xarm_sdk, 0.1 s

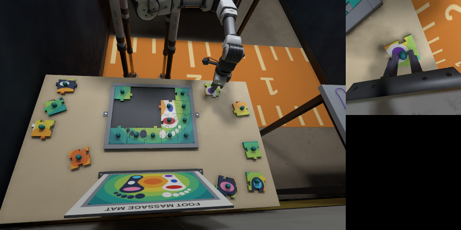R 518 335 29, 0 -1 -100, -96 30 -1, 27. Base. Camera 999 30 711, -43 13 -89, 5 99 12
arm.set_servo_cartesian([517.8, 334.6, 28.8, -179.6, -0.3, -107.2])
arm.set_gripper_position(206)
base.move(0.0, 0.0, 0.0)

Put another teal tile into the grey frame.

arm.set_gripper_position(0)
